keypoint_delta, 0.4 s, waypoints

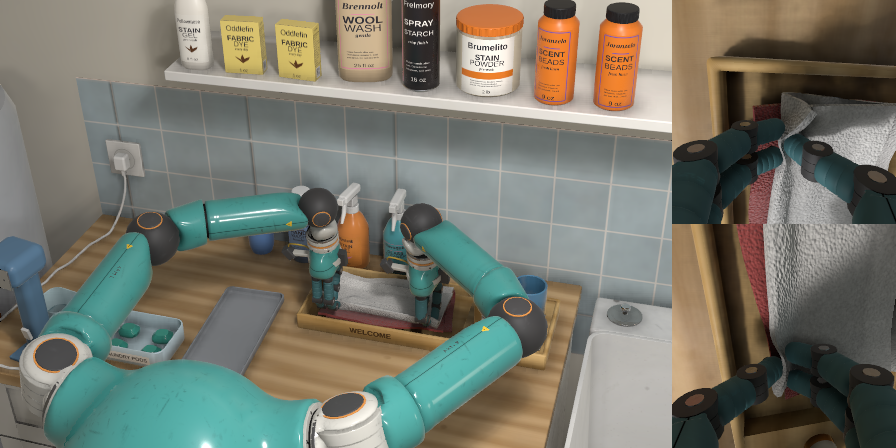R 116 1212 1570, 6 99 16, 32 -17 93, 0, tips 0 -9 145, 12 9 146, -12 8 147. L -65 1213 1636, 6 99 15, 31 -16 94, 0, tips 0 9 144, 12 -7 145, -12 -7 145. Base. Camera 1258, -3 54 84, 100 5 0

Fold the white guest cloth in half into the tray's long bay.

R501499501490505472509495528t500480500i500520500m500520500 L499499500510495531491506471t500521502i500479502m500479502 B500500500
